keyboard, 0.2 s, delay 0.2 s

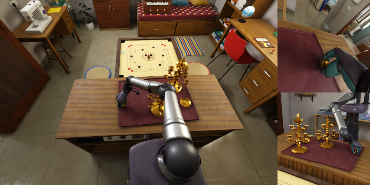R -132 915 518, -5 100 -5, -67 -7 -74, 12, tips 15 34 124, 24 61 125, 6 60 125, -10 41 59, -21 40 53. Base. Head -6 54. Camera 1717, 0 82 58, 100 0 0

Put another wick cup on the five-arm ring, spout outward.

> r25 x12 ring -1 1 -1 little 0 1 -1
